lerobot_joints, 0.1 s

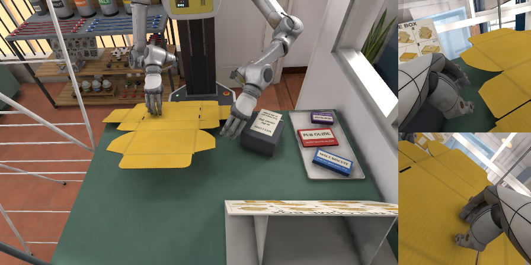R joints 21 13 -30 109 -14 -72 40, 668 -131 18, 38 0 -93, 93 0 38, 32, tips 15 27 134, 25 75 135, 6 75 135, -11 75 131. L joints 50 41 -53 81 41 -27 52, 826 141 51, 25 -48 -84, -92 14 -36, 32, tips 15 -26 134, 25 -75 135, 7 -75 135, -11 -75 131. Torso joints 634. Base. Camera 1401 107 690, -66 -7 -75, -3 100 -7
{"right_j1.pos": 21.1, "right_j2.pos": 13.5, "right_j3.pos": -30.2, "right_j4.pos": 109.4, "right_j5.pos": -13.7, "right_j6.pos": -72.4, "right_j7.pos": 40.3, "right_grip.pos": 31, "right_thumb_x.pos": 14.6, "right_thumb_y.pos": 26.5, "right_thumb_z.pos": 133.9, "right_index_x.pos": 25.0, "right_index_y.pos": 74.9, "right_index_z.pos": 135.4, "right_middle_x.pos": 6.4, "right_middle_y.pos": 75.0, "right_middle_z.pos": 135.2, "right_ring_x.pos": -11.2, "right_ring_y.pos": 75.3, "right_ring_z.pos": 131.4, "left_j1.pos": 50.0, "left_j2.pos": 40.9, "left_j3.pos": -52.9, "left_j4.pos": 81.3, "left_j5.pos": 41.3, "left_j6.pos": -27.2, "left_j7.pos": 52.4, "left_grip.pos": 31, "left_thumb_x.pos": 14.6, "left_thumb_y.pos": -26.3, "left_thumb_z.pos": 134.1, "left_index_x.pos": 24.7, "left_index_y.pos": -75.0, "left_index_z.pos": 135.3, "left_middle_x.pos": 6.6, "left_middle_y.pos": -74.5, "left_middle_z.pos": 135.3, "left_ring_x.pos": -11.2, "left_ring_y.pos": -75.5, "left_ring_z.pos": 131.3, "t1.pos": 633.6, "forward.pos": 0.0, "left.pos": 0.0, "turn_left.pos": 0.0}

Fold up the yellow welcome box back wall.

{"right_j1.pos": 20.9, "right_j2.pos": 13.5, "right_j3.pos": -30.4, "right_j4.pos": 108.2, "right_j5.pos": -13.9, "right_j6.pos": -71.3, "right_j7.pos": 40.5, "right_grip.pos": 30, "right_thumb_x.pos": 14.4, "right_thumb_y.pos": 26.5, "right_thumb_z.pos": 134.2, "right_index_x.pos": 25.5, "right_index_y.pos": 75.3, "right_index_z.pos": 135.7, "right_middle_x.pos": 6.4, "right_middle_y.pos": 74.3, "right_middle_z.pos": 135.3, "right_ring_x.pos": -11.3, "right_ring_y.pos": 75.2, "right_ring_z.pos": 131.4, "left_j1.pos": 50.4, "left_j2.pos": 38.4, "left_j3.pos": -52.7, "left_j4.pos": 79.8, "left_j5.pos": 39.7, "left_j6.pos": -27.8, "left_j7.pos": 52.8, "left_grip.pos": 31, "left_thumb_x.pos": 14.9, "left_thumb_y.pos": -25.8, "left_thumb_z.pos": 134.0, "left_index_x.pos": 24.7, "left_index_y.pos": -74.8, "left_index_z.pos": 135.1, "left_middle_x.pos": 6.6, "left_middle_y.pos": -74.5, "left_middle_z.pos": 135.4, "left_ring_x.pos": -11.3, "left_ring_y.pos": -75.5, "left_ring_z.pos": 131.3, "t1.pos": 633.1, "forward.pos": 0.0, "left.pos": 0.0, "turn_left.pos": 0.0}
